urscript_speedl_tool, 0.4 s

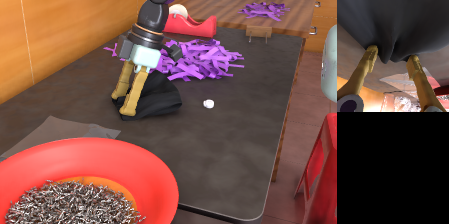R -79 343 700, -32 94 -11, 34 0 -94, 56. Camera 1026, 1 47 88, 100 -2 0

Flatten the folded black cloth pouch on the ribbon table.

speedl(in_tool([0.004, 0.001, 0.009, 0.00, 0.00, 0.00]), a=5)
rq_move(113)
